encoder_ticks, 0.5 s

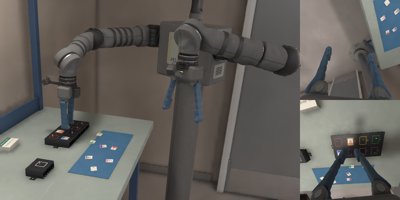R joints 90 16 -98 56 -119 101 -115, 677 -132 921, 1 -4 -100, -83 -56 1, 30. L joints 95 53 -82 99 139 -126 86, 529 296 1058, 0 0 -100, -11 -99 0, 124. Camera 1305 779 1404, -74 -59 -32, -64 77 6
3067,2229,930,2688,696,3193,738,30,3127,2649,1114,3179,3635,613,3023,124

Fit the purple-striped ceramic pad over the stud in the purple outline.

3044,2124,959,2692,736,3203,646,30,3127,2649,1114,3179,3634,613,3023,124
